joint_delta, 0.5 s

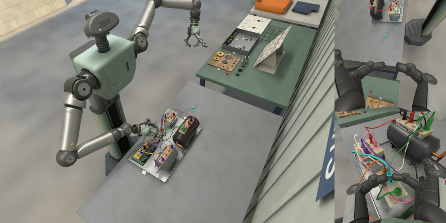R joints 20 51 -84 127 9 -26 119, 345 22 92, 45 74 -51, 86 -50 3, 6, tips 0 -14 129, 23 78 145, 0 10 131, -23 78 145. L joints 36 121 -54 86 -78 60 65, 262 617 365, 22 -52 -82, -97 -5 -23, 21, tips 0 20 129, 23 -103 129, 0 -18 131, -23 -103 129. Torso joints 821. Base. Camera 905 -640 1247, -38 54 -75, 84 55 -4

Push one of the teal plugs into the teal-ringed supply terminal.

R491480500455505527493494t500511493i500499500m500481488r500500500 L500500500500500500500501t500500500i500500500m500499500r500500500 B500500500
